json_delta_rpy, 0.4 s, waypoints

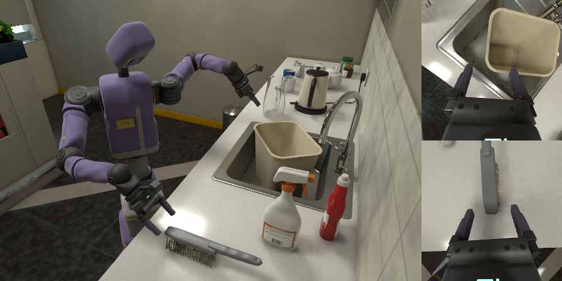R 509 23 92, 50 52 -69, 72 -69 0, 68. L 91 520 216, 18 59 -79, 98 -18 10, 68. Camera 1081 -52 701, -80 30 -52, 35 94 0

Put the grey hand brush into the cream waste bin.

{"right": {"position": {"x": 17.4, "y": 23.9, "z": -51.5}, "rotation": {"roll": -0.1, "pitch": 0.1, "yaw": -0.5}}, "left": {"position": {"x": 0.3, "y": 0.3, "z": -0.2}}}
